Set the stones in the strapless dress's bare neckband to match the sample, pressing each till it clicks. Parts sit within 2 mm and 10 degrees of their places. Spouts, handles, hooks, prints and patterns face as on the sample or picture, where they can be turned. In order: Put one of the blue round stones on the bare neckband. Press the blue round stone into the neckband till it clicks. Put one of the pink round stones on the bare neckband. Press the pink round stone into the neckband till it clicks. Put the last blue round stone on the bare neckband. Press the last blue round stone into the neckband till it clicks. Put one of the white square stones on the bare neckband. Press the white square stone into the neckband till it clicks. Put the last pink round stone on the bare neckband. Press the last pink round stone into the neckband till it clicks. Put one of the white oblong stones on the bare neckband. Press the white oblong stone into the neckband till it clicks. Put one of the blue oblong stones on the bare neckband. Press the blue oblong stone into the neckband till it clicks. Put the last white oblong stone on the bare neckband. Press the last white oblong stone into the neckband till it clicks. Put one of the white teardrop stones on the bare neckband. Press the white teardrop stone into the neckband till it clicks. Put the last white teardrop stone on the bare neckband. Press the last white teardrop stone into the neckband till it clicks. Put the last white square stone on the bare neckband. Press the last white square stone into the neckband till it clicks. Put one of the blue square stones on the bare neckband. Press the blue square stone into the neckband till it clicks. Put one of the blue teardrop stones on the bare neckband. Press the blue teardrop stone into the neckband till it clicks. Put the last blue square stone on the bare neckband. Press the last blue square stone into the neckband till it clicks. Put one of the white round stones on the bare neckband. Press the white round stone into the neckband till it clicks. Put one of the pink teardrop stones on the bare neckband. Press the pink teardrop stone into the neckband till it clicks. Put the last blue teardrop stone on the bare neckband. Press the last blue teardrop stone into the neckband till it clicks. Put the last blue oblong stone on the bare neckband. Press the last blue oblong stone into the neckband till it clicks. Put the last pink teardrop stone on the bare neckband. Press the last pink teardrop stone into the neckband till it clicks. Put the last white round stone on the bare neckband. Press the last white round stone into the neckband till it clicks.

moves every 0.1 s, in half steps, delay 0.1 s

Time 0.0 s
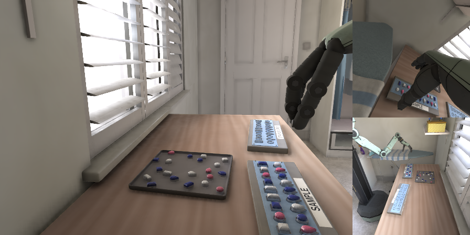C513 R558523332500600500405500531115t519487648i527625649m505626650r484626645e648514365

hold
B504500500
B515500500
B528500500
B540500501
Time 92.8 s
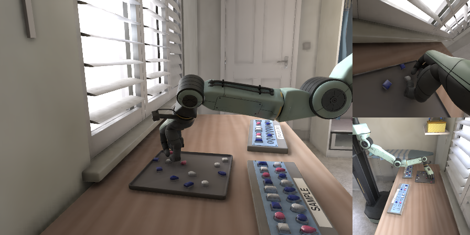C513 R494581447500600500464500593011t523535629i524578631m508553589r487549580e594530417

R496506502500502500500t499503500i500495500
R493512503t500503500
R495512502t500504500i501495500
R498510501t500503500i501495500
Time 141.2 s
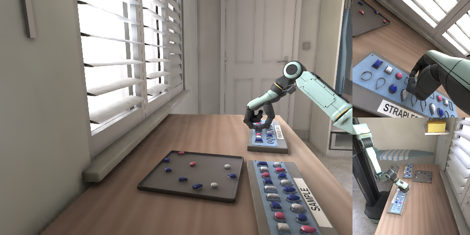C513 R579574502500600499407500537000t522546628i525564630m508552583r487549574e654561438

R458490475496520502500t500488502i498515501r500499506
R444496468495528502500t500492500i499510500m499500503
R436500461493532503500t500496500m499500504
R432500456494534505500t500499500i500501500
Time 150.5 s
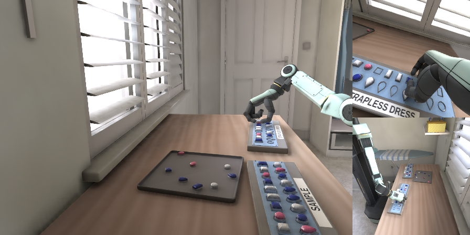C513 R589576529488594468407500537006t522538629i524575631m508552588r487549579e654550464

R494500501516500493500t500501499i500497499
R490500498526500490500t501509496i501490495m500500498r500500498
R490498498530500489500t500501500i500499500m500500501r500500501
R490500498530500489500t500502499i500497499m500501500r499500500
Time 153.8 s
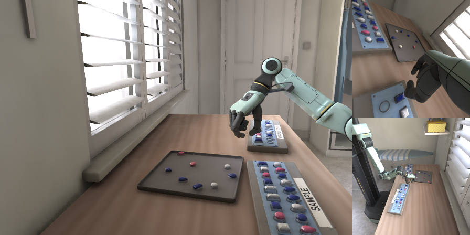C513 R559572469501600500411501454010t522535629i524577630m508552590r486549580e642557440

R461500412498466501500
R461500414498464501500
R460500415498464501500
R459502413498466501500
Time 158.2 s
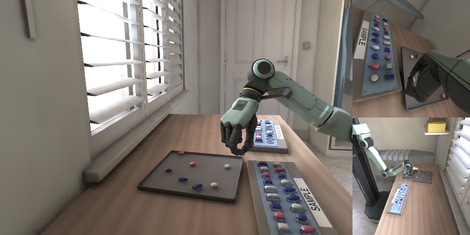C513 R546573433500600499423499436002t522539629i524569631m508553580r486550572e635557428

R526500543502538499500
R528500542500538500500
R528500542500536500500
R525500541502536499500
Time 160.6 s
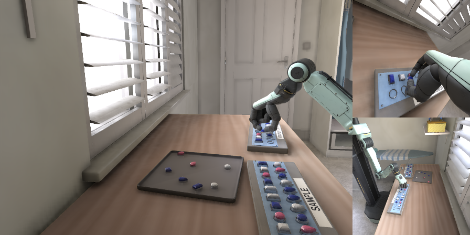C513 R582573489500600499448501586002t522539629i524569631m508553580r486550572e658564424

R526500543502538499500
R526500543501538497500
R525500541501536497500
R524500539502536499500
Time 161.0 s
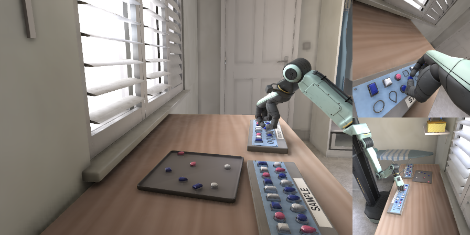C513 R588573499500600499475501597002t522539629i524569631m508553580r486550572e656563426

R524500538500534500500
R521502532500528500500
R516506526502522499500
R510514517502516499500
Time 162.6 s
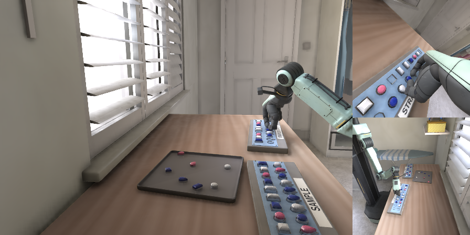C513 R595576509500600500505500600005t522538629i524571631m508553580r486550572e653562429

Rm500500507r500499506
Rt500502499m500500506r500500505
R499500503m500500503
R499502513m500500502r500500502
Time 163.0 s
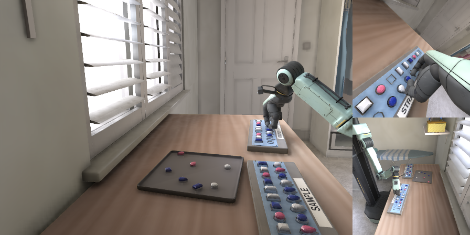C513 R595575509500600500505500600004t522539629i524573631m508552588r486549578e653562430

R500506524
R501520517
R501534502
R502546495
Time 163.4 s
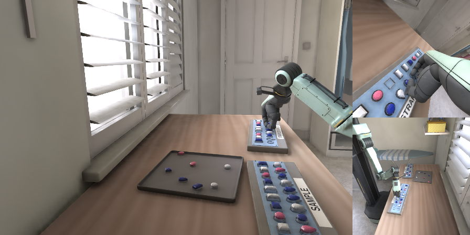C513 R594577512499600500505500600004t522540626i524573631m508552589r486548580e653562431

R500554496t501499504
R502552499
hold
Rt501495511
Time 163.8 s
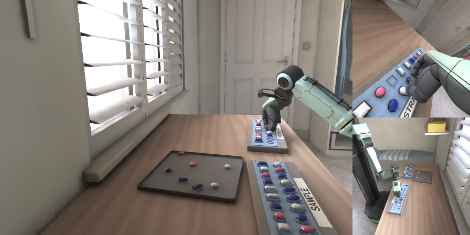C513 R594579510498600501504500600001t521543620i524573631m508552589r486548580e654562429

Rt502494512i500500499
R502542504t502489514i500504499
R502516504t502485514i499505499
R499490503t502483515i499504500
R490482493t501482512
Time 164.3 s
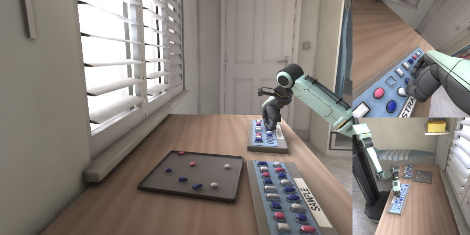C513 R595577512499600499505501600007t523539629i523578630m508553589r486548580e653562431

R480478480501500497500t501485508
R466482467t500493502
R451488459502498499500t499506494
R438496451t499509493
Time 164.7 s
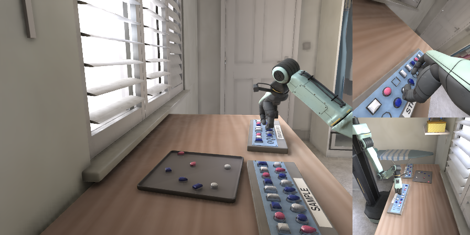C513 R589573506500600500505500600020t523525636i523578630m508553589r486548580e650562431

R426498443500496500500t499508494
R422498439
R421500437498496501500
R421502437
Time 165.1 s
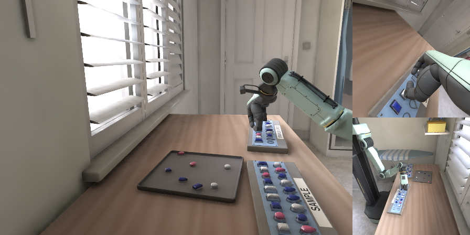C513 R573572493500600501502499600012t522534629i523578630m508553589r486548580e643560429

R422502439498496501500
R422500439
R421500437500496500500
R423500436
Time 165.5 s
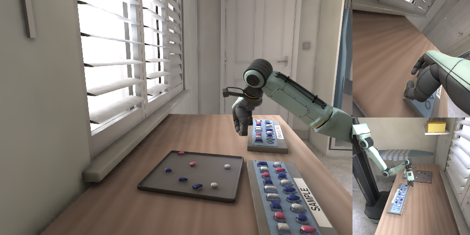C513 R555573480500600500500500600011t522535629i523578630m508553589r486548580e633557426

R421500437498496501500
R422500439
R422500439499496503500
R421498437
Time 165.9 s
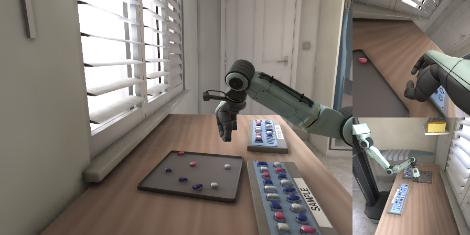C513 R536573464501600500497500600011t522535629i523578630m508553589r486548580e618550421

R422498439500496500500
R422500439500496500500
R421500437
R421502437499496503500
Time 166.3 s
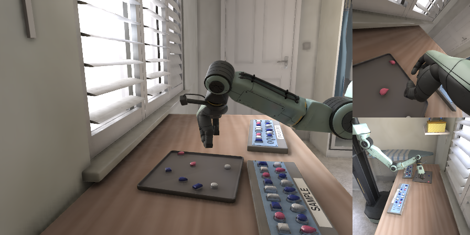C513 R518573450501600501495499600011t522535629i523578630m508553589r486548580e606541416

R422504439
R427508441498496501500
R431512443
R442518454499498503500
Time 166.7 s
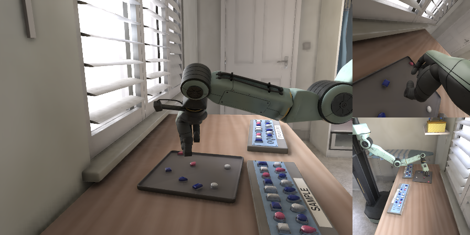C513 R502575437501600500493500600011t522535629i523578630m508553589r486548580e593528410

R452522462499498503500
R466528474499498503500
R477530484
R490520493
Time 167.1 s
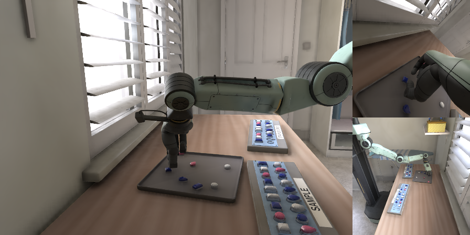C513 R494580430501600500492500600011t522535629i523578630m508553589r486548580e587519407

R497506499
hold
hold
hold
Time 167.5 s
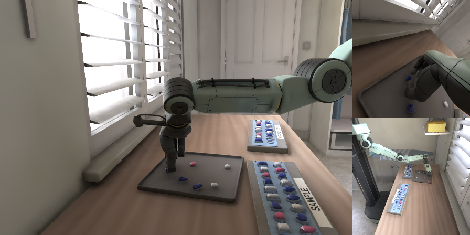C513 R493581430500600500492500600011t522535629i523578630m508553589r486548580e586517406

R497508503t500498500i500499500
R495512504t500502500i500496500
R495510502
R496506502t500504500i500495500
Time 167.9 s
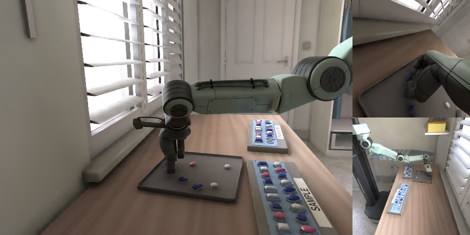C513 R492583430500600500492500600009t522535629i524575630m508552589r486548580e584515406

R500504500t500504500i500495500
hold
Rt500503500i500495500
Rt500497500i500495500
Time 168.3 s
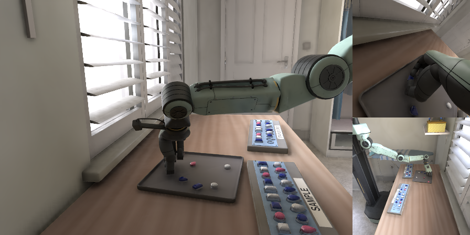C513 R492584430500600500492500600003t522539629i524570631m508552589r486548580e584515406

Rt500498499i500499499
Rt500501498i500498498m500500498r500500498
Rm500500496r500500496
Rt500503499i500498499
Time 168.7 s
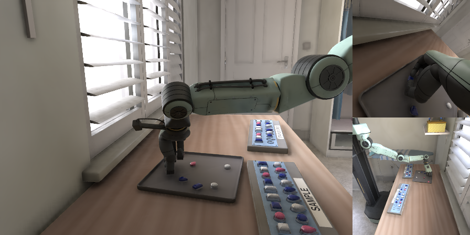C513 R492584430500600500492500600004t522537628i524569630m508553588r486548579e584515406

R501492502m500500496r500500496
R501486502i500497499m500500496r500500497
R500484500t501503499m500500496r500501497
R500480500500498500500m500500497r500501498
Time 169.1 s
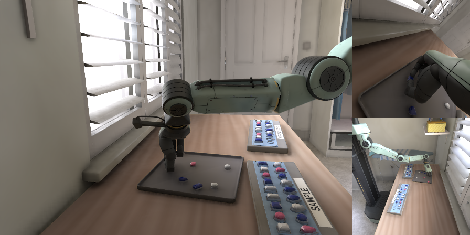C513 R492582430500600500492500600004t522538628i524569630m508553583r486549574e585516407

R508472507500496500500
R521468517500494500500
R531474525500488500500
R538480531500486500500t500503499m500500499r500501499
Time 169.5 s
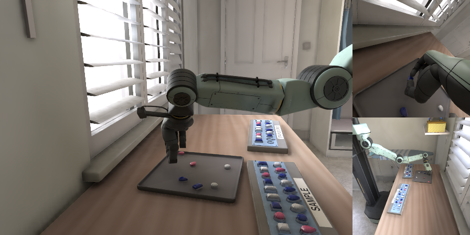C513 R496575434500600500486500599004t523538628i524569630m508553581r486550572e591525409

R542486536499484498500
R549492541501482497500
R555496545502480499500
R562496551500478500500
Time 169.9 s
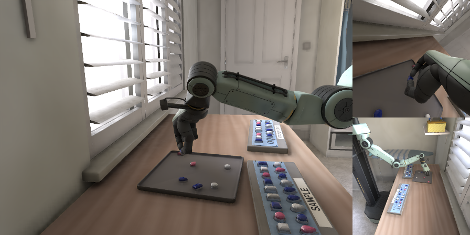C513 R507573443500600500473500596004t522538629i524569630m508553580r486550571e603538414

R570498558500474500500
R578500566500472500500
R581502569499470498500
R583502568499470498500
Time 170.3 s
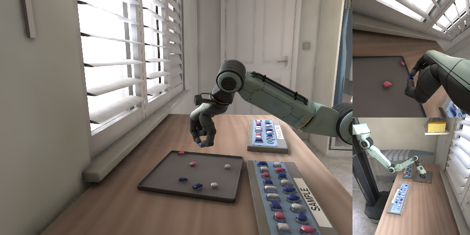C513 R521572455500600500455500589004t522538629i524569630m508553580r486550571e615548419

R583502568500470500500
R581500569502470499500
R581500569502470499500
R581500569499470498500
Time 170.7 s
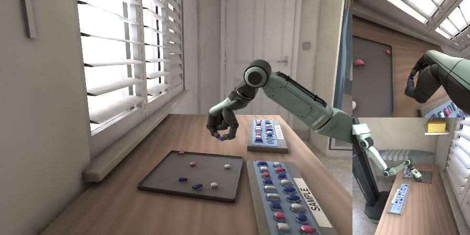C513 R540572470500600500436500576004t522538629i524569630m508553580r486550571e632557425

R583502568499470498500
R583500568500470500500
R583500568500470500500
R581500569500470500500
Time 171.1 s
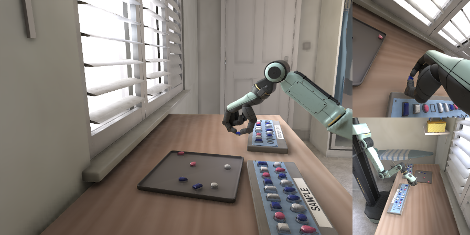C513 R560572487499600500418500557004t522538629i524569630m508553580r486550571e647561431

R579502568499470498500
R572502562501472497500
R560504550502478499500
R545508537500484500500
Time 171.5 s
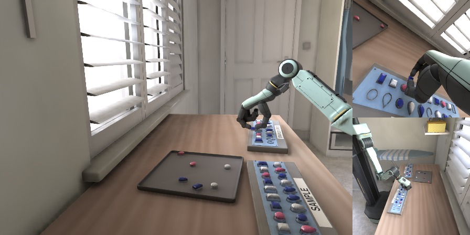C513 R576573500499600500408499539004t522538629i524569630m508553580r486550571e653561436

R530516524499490498500
R517518514499494498500
R508510507
hold
